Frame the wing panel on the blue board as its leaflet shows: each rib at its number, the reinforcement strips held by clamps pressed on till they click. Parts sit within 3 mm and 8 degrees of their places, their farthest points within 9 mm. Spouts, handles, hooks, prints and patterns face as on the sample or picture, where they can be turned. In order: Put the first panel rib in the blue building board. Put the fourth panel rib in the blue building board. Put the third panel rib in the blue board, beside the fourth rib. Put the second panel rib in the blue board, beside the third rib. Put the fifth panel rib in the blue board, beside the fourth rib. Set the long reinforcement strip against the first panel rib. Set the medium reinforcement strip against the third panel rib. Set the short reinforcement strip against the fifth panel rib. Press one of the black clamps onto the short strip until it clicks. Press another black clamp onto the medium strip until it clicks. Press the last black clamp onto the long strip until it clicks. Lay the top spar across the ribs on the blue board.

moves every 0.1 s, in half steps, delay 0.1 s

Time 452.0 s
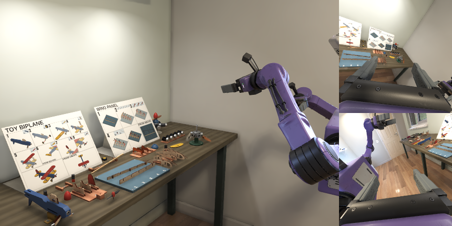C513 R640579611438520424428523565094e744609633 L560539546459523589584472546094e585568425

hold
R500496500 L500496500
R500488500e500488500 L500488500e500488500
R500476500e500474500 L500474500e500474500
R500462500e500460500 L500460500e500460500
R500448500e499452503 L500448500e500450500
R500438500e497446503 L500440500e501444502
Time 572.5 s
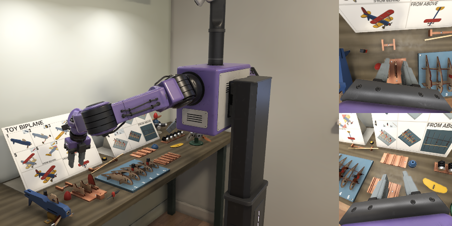C513 R497621670429570512516499599040e609546681 L397628558482596521575500566034e447556475

L391506420494512496500
L396516423494514496500
L405528430494514496500
L436550451495512498500
L467568474496508499500
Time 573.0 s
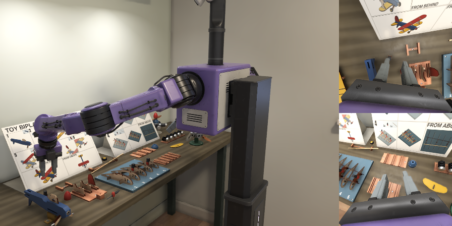C513 R497621670429570512516499599040e609546681 L374632542488597519581499559034e445557479

L491572493
L499562498498502501500
L500538500
L502520499
hold
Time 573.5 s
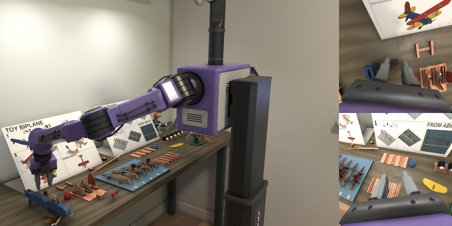C513 R497621670430570512516499599040e609546681 L372644539488598517582500557034e443562485

hold
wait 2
L501506502
L501514502
L501524502
L501530502
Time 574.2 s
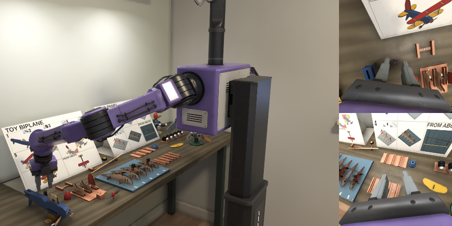C513 R497621670429570512516499599040e609546681 L372646540488598517582500557034e443563485

L500532500
L502530499
L500522500
hold
hold
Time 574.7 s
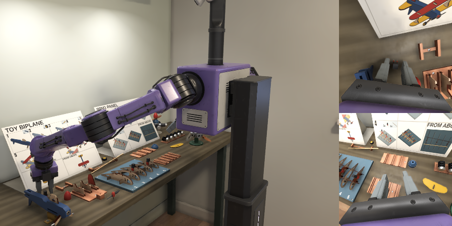C513 R497621670430570512516499599040e609546681 L372651540488598517582500557034e443565487

hold
L500498500500500500466
hold
hold
hold
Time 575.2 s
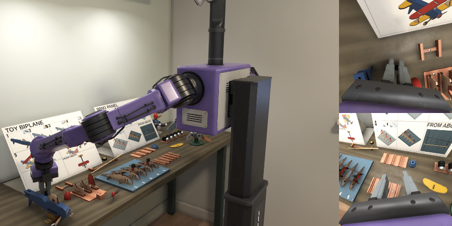C513 R497621670429570512516499599040e609546681 L372652540488598517582500557013e443566488

hold
L499490498
L499478498
L500456500
L503436501e504478475
L505416502500496500500
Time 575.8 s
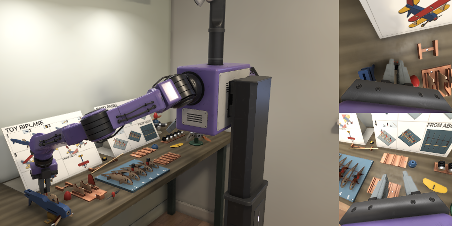C513 R497621670430570512516499599040e609546681 L372648540488598517582500557013e443564486

L510404505500490500500
L535406519500486500500
L562418537500484500500
L588440551500484500500
L602460559499484498500
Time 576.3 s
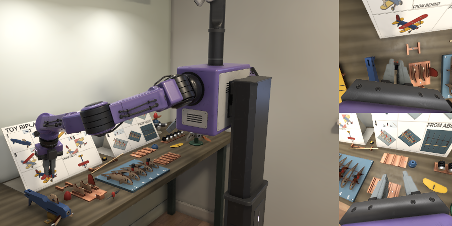C513 R497621670430570512516499599040e609546681 L379629544486598516578501563013e445557479

L610478563499484498500
L610488565499486498500
L612494564499486498500e502506499
L612498564501486497500e498512507
L612500564502484499500e497522514
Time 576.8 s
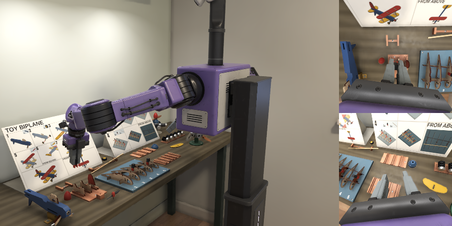C513 R497621670430570512516499599040e609546681 L402624557485598514570501572013e446554475

L612504564500484500500e491522522
L610510565500484500500
L610518565500486500500
L605526562500486500500
L596534555500486500500
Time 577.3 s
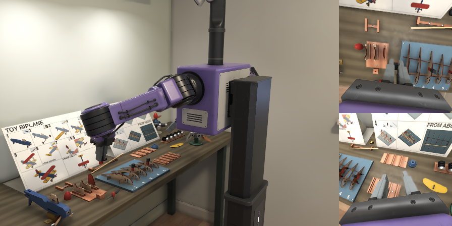C513 R497621670429570512516499599040e609546681 L426626570483598513561501579013e444559480

L572544542
L548552527502492499500
L524552513
L510544505
L502530499
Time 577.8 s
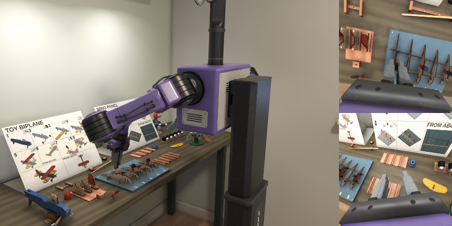C513 R497621670430570512516499599040e609546681 L438635578482598512556500583013e443566489

Le504512501
hold
hold
L500500500
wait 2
L500506500
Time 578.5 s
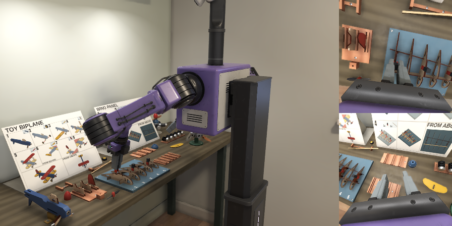C513 R497621670429570512516499599040e609546681 L438639578482598512556500583013e443568489

L500512500
L500520500
L500522500
L500522500
L500522500
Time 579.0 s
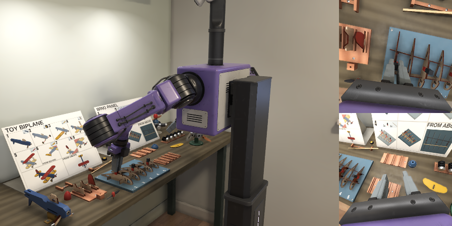C513 R497621670429570512516499599040e609546681 L438642578482598512556500583013e444569489

L500522500
L500522500
L500514500500500500500
L500514500
hold
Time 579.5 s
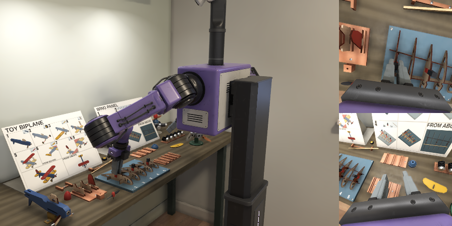C513 R497621670429570512516499599040e609546681 L438645578482598512556500583013e444571490

hold
hold
hold
L500514500
L500516500
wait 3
L500512500
L500508500
L500502500
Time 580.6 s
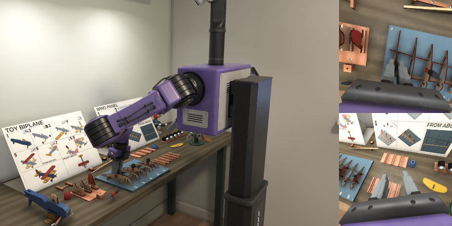C513 R497621670429570512516499599040e609546681 L438645577482598512556500583013e444571490

L500498500
L500496500
hold
hold
L500496500500500500517
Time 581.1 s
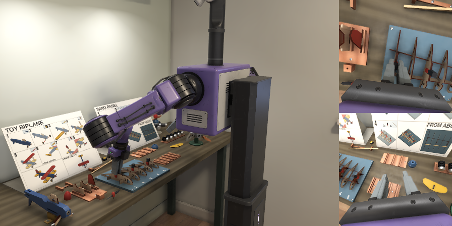C513 R497621670430570512516499599040e609546681 L438645577483598512556500583013e444570490

hold
hold
L500500500
L500498500
L500490500
L500478500500502500494
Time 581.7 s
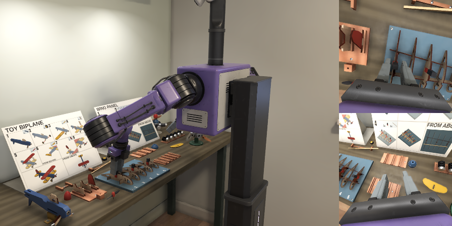C513 R497621670430570512516499599040e609546681 L438644577483598512556500583030e444570490

L501456502501510504500
L498440505505520507500
L494440513510536511500
L486450526514550514500e504482475
L473470550519562517500
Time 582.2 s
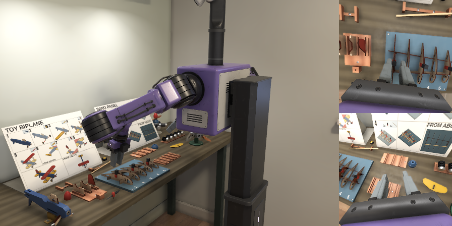C513 R497621670429570512516499599040e609546681 L438636578481597516564500577024e443566487

L462484573521566516500
L456498586524566515500
L455502588526566512500
L459506587527566510500
L461506586528566507500
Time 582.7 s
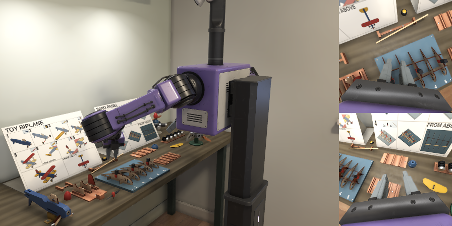C513 R497621670430570512516499599040e609546681 L430632594485590541594500535024e442566489

L461506586529566504500e493522545
L460504584529566503500
L461506586530566500500
L462508584529566498500
L466514578528564494500
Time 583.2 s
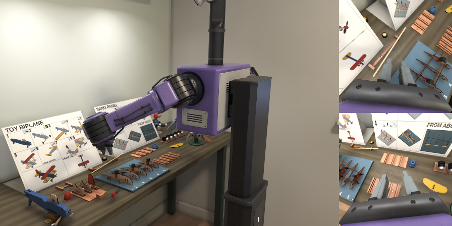C513 R497621670430570512516499599040e609546681 L422634613509579560599499486024e441570500

L472520565525558493500
L483534548519542493500
L490550531512526498500
L497556514
L499554503503504501500
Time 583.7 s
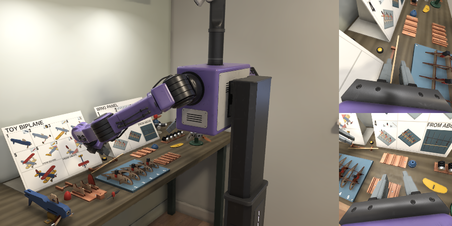C513 R497621670430570512516499599040e609546681 L417640624534570563589499454024e442576521

L500536500
hold
L498506501
hold
hold
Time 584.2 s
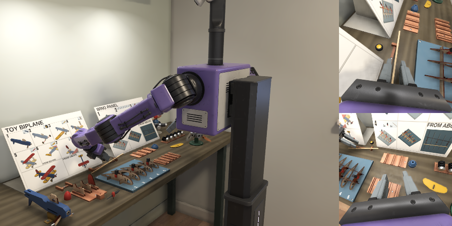C513 R497621670430570512516499599040e609546681 L417646624534569564588500453024e444579525

hold
L500510500
L502520499
L502532499
L500536500
L500528500
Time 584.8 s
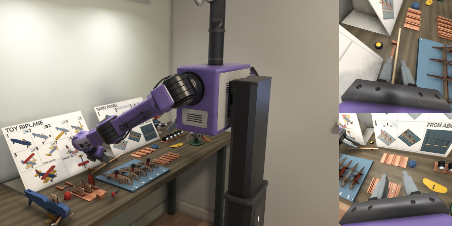C513 R497621670429570512516499599040e609546681 L417649624534569564588500453024e445580527

L500516500
hold
hold
hold
L500500500500500500476
hold
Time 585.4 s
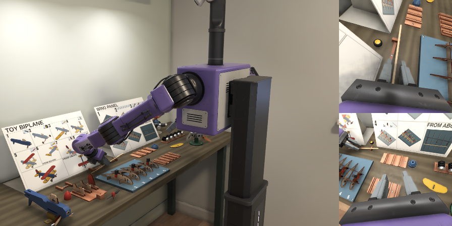C513 R497621670429570512516499599040e609546681 L417653624534569564588500453024e446581529

hold
hold
L500494500
L500484500
L500464500
L500442500
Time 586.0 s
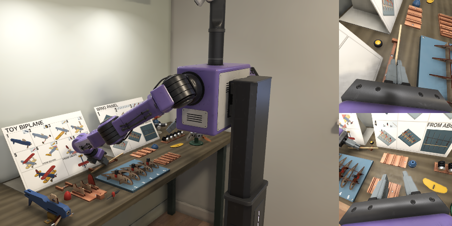C513 R497621670429570512516499599040e609546681 L417652624534569564588500453005e446581528

L506422494498500501500
L518410485496504501500
L543420466494506502500
L572446445494508502500e489478404
L595474426494508502500e502488393
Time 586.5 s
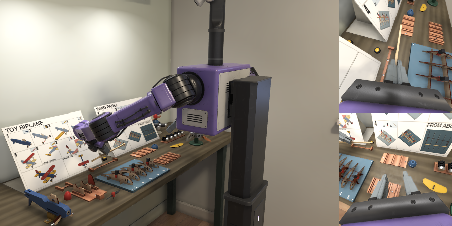C513 R497621670429570512516499599040e609546681 L420637622533571562588501452005e441574518

L608490417494508502500
L612496415492508503500
L612498415492508503500
L610500416492508501500
L608502417494506500500
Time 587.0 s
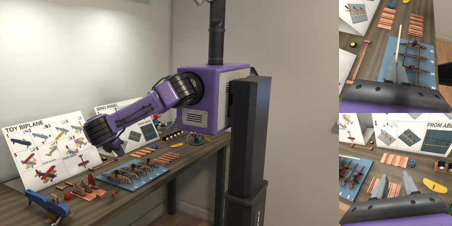C513 R497621670429570512516499599040e609546681 L443633604534575557585501447005e442571496

L596512425494506500500
L573526444
L547540464496504501500
L524546483e511518494
L509540495
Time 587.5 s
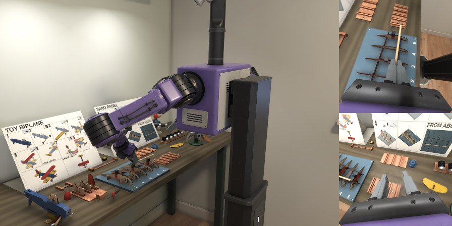C513 R497621670429570512516499599040e609546681 L460637591535577553583500445005e446567483

L502524499
hold
L499502498
hold
hold
hold
